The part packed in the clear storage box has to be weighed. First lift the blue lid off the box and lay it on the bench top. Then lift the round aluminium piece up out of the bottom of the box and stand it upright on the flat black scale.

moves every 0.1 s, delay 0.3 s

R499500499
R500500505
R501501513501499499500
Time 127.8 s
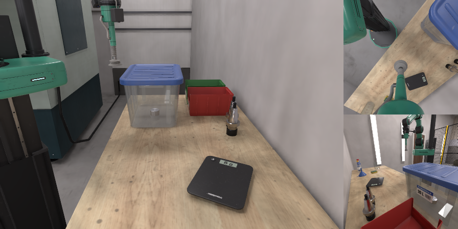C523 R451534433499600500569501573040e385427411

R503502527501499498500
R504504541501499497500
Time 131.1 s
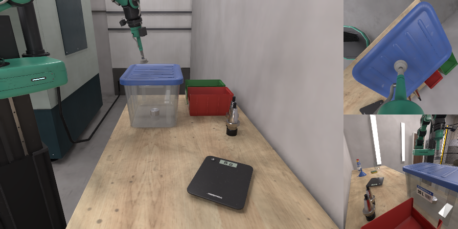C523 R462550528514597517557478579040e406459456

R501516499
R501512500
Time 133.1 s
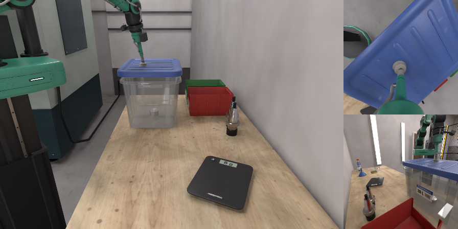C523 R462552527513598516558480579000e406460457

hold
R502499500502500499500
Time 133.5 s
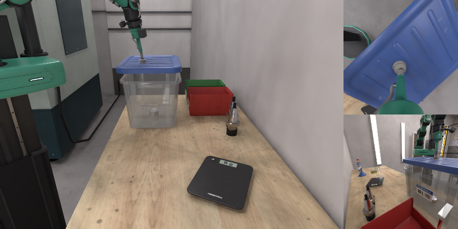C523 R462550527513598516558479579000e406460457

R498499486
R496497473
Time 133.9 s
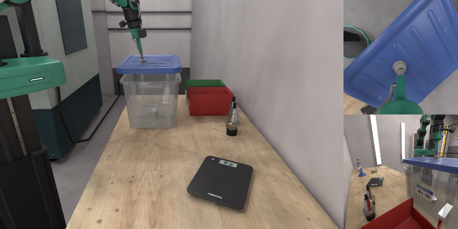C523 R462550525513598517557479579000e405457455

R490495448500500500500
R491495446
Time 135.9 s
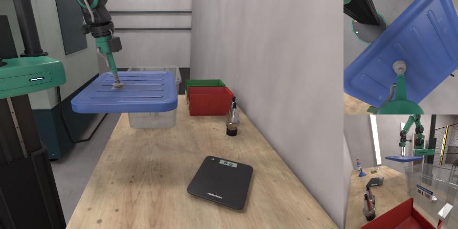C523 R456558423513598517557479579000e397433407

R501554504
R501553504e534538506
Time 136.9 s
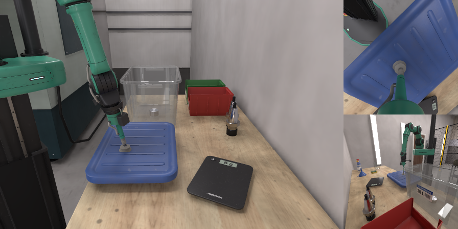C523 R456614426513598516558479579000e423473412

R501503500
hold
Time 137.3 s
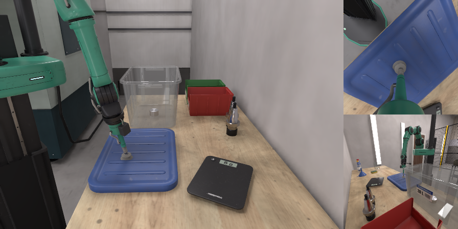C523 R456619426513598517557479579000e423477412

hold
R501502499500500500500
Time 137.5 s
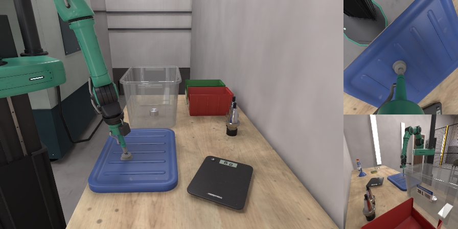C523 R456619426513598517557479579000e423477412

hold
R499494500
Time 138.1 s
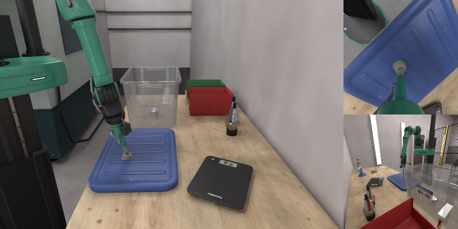C523 R456617426513598516557479579040e423475412

R493449509501500501500
R491449512
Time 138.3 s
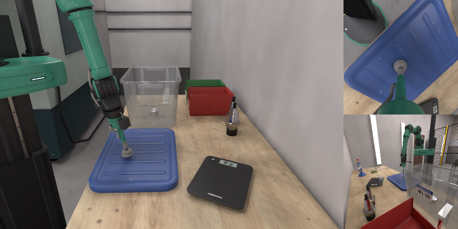C523 R456609427513598517557479579040e421467412

R490450514501500502500
R489451517501501502500
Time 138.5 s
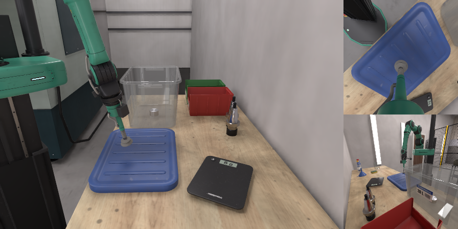C523 R455598429513598517557478579040e419456413

R489453521501502502500
R491455526501502502500
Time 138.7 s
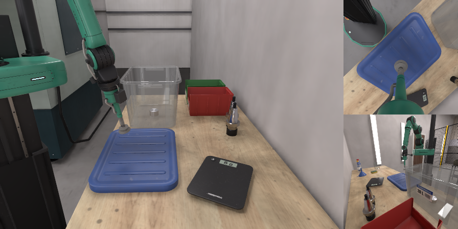C523 R453587432513598518558478579040e414447414

R494457530501503503500
R497461535501504503500
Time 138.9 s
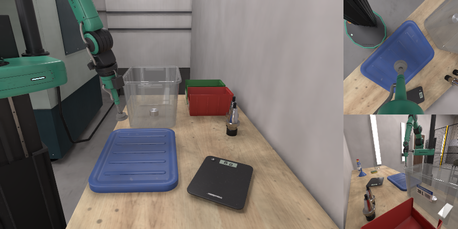C523 R451577437512598518559478578040e408439415

R500466540501504503500
R504473545501504503500
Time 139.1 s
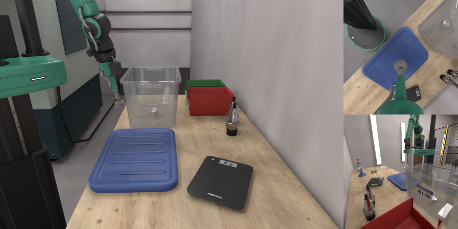C523 R449567443511598518561479577040e400434417

R507478548502505502500
R509484550502506502500
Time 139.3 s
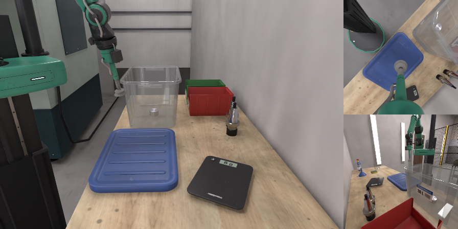C523 R449560452510598518563480575040e396432419

R511490550502506502500
R513495550502506502500
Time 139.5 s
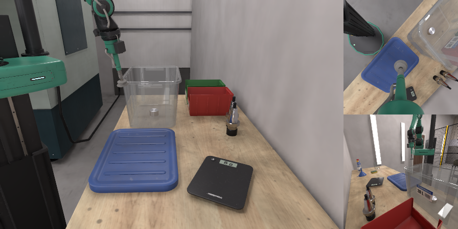C523 R451555462509598518566480573040e395432422

R513498550502507501500
R514499551502507500500
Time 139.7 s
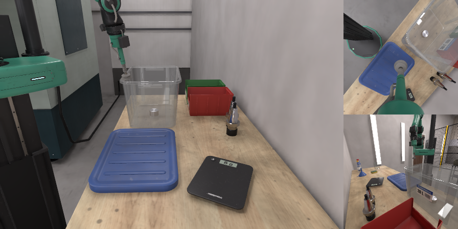C523 R453553473508598518569481569040e397434427

R514499551502507500500
R513501550502508501500
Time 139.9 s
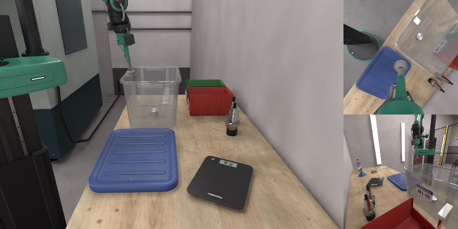C523 R456553484508598518573482566040e400438432

R513505549502509501500
R514510548502509500500
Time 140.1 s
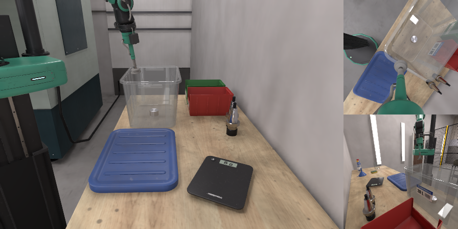C523 R460553496509598518576481562040e403442438

R513516546502509500500
R512524543502510500500
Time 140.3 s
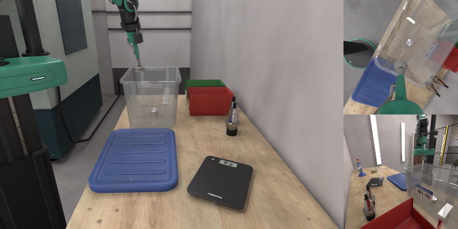C523 R462554507509598518581482556040e406448445

R511531539502510499500
R509537532502510499500
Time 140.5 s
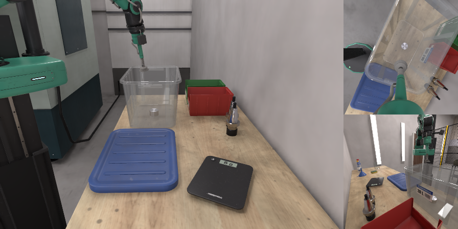C523 R465557517510598518584482551040e409456451

R507539524503510499500
R505535516503509499500
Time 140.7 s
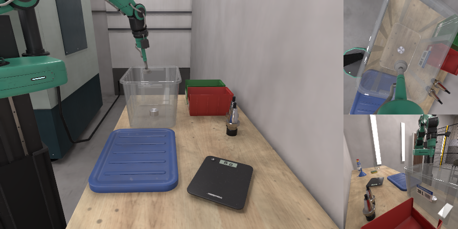C523 R468564526511598518588482544040e411466458

R503526508502506499500
R502515503501503499500
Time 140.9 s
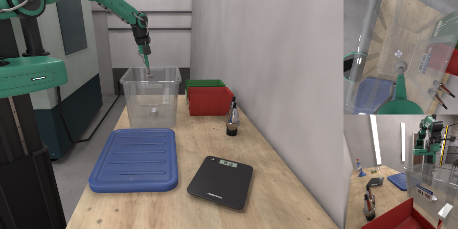C523 R469572532512598518591482537040e413476462

R501505500501501499500
R500500498
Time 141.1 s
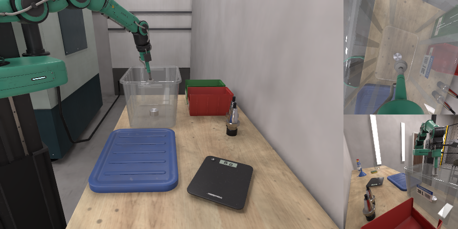C523 R470578535514597518593481532040e413482464

hold
hold
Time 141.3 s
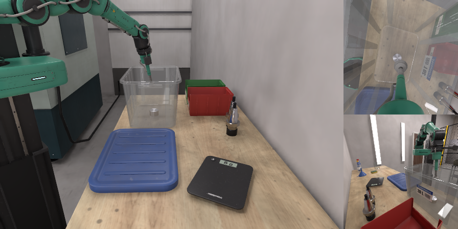C523 R470580535514597518593481531040e413484465

R500501498e501508501
R500507498e501513501
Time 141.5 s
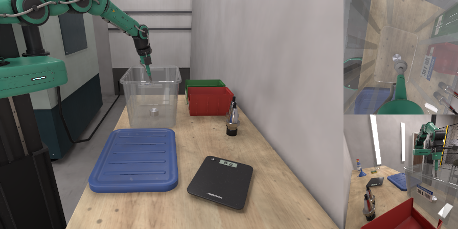C523 R470580535515597518593480531040e413483465

R499515498e501520501
R499521498e501526501
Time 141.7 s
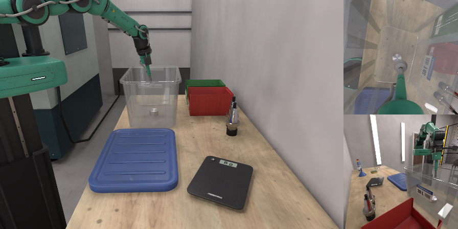C523 R470580535515597518593480531040e413484465

R499525498e501529501
R500521499e501526501
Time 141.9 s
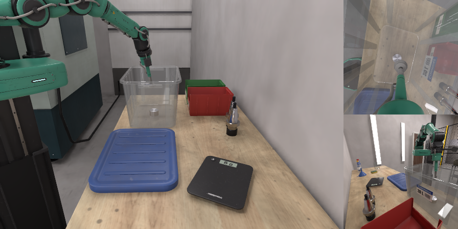C523 R471584535515597518593480531040e413487465

R500517498e501523501
R500515498e501522501
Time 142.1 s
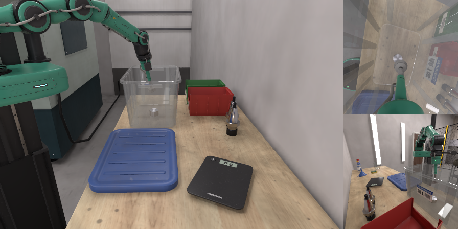C523 R470589535515597518593480531040e413492465

R499515498e501521501
R499515498e501520501
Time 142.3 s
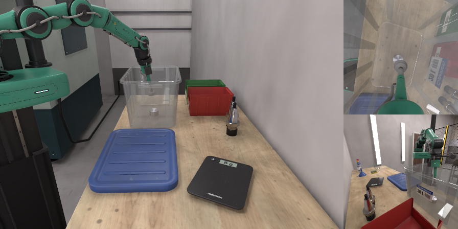C523 R471593535515597518593480531040e414496465

R499514498e501520501
R499513498e500520500
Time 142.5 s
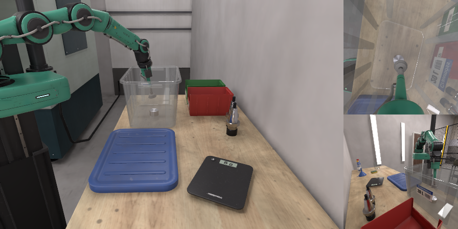C523 R471597535515597518593480531040e414500465

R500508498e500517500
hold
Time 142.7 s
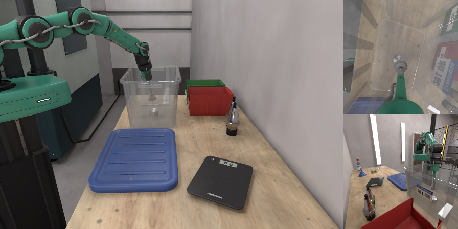C523 R470600535515597518593480531040e414503465

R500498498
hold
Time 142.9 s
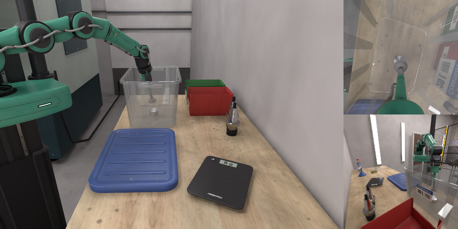C523 R470603535515597518593480531040e413506465

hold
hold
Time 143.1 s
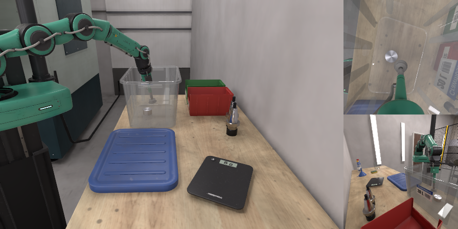C523 R471602535515597518593480531040e413506464

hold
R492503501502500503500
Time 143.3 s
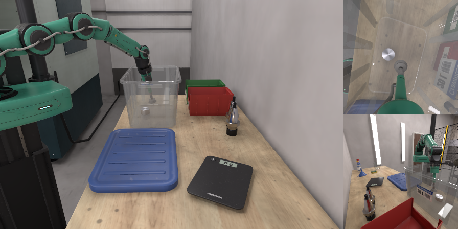C523 R470602535515597518593480531040e413506465

R484508504503500507500
R475516507503499509500
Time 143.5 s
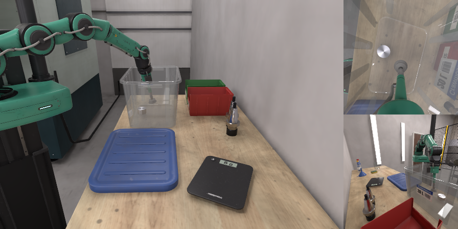C523 R470603535515597518593480531040e413506465

R471522510504498510500
R479524508503499507500
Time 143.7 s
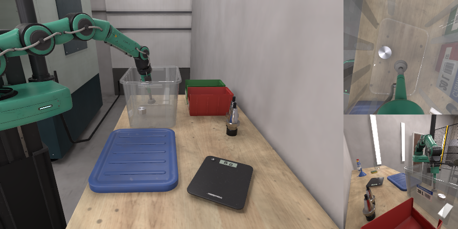C523 R467604536510597520594484531040e414507465

R492522505
R498518503501500501500
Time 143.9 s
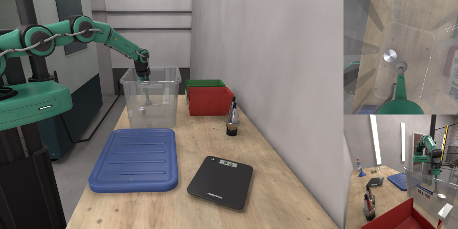C523 R461609539503597523594490532040e413510466

R499515502501500501460
R500510500
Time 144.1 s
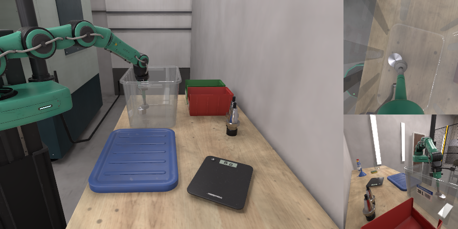C523 R459614540501597523595492531040e414514467

R499506499
hold
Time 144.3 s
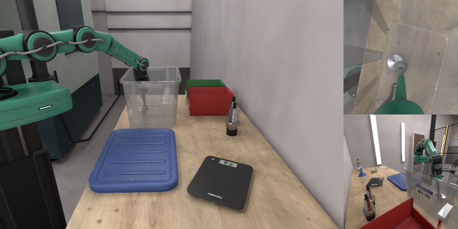C523 R459617541500597524595493532040e414518467

hold
hold
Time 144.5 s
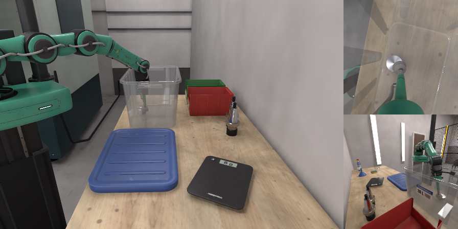C523 R459618542499597524595493531000e414520467

hold
hold
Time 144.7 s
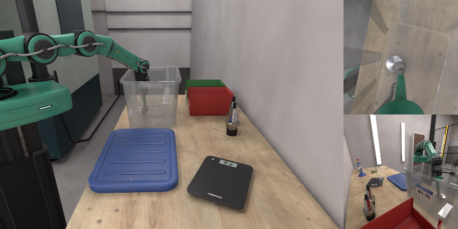C523 R459618542499597524595493531000e414520467

R499494496500502501540
R498486494500504502500
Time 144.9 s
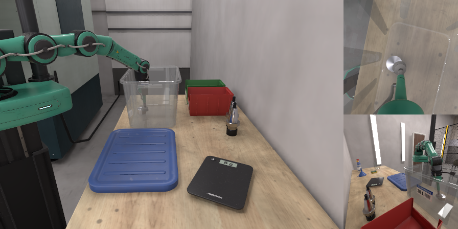C523 R459618542499597524595493531000e414520467

R495478494500506503500
R492474495501507504500
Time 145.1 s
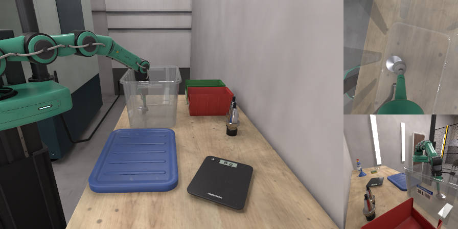C523 R459618542499597524595493530000e414519467

R490478497501506503500
R490487499500504502500
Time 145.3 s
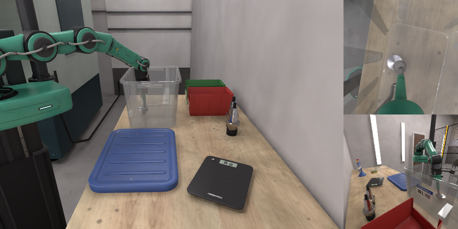C523 R458614541498597524596495526000e414515466

R492494500499502502500
R495497499
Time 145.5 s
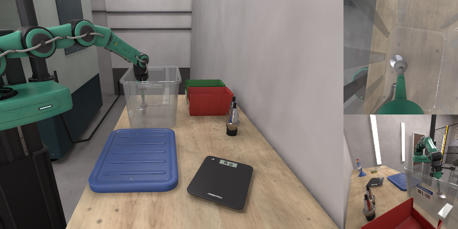C523 R456609540497597525598497522000e413509466

R498498499
hold
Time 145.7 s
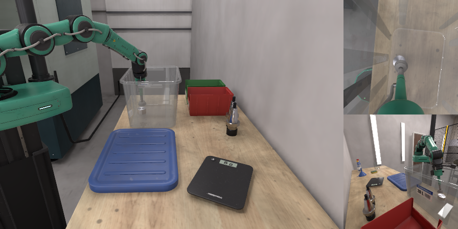C523 R455607541496597524598499520040e412508466

hold
hold
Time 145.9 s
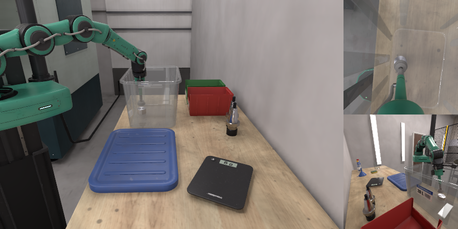C523 R454607541496597524598499520040e412508466

R499508500
R498516502
R498520503
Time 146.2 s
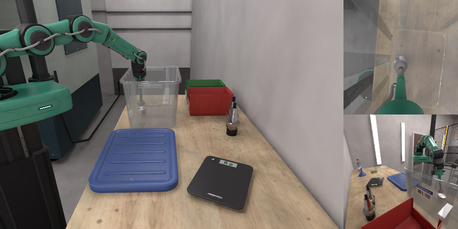C523 R454607541496597524598499520040e412508466

R499516503501500500500
R499515502
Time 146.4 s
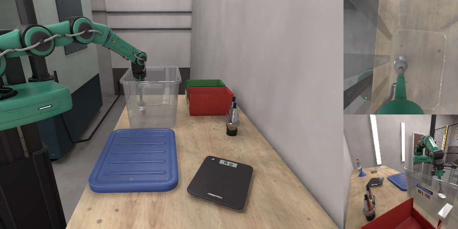C523 R454611542495597524598500520040e412511467

R499513502501500500460
R499510500
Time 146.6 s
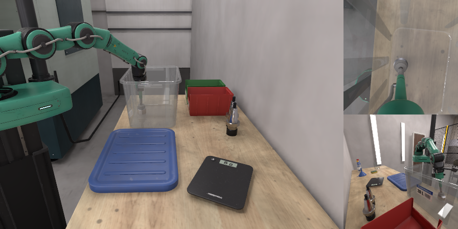C523 R454615543495597524598500520040e412515467

R498506498
R499503497
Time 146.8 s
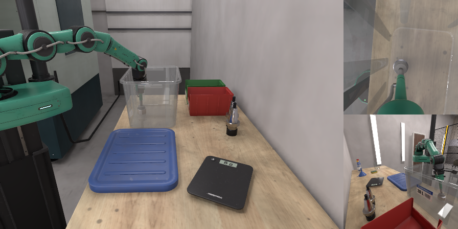C523 R454617544496597525598499520040e412519468

hold
hold
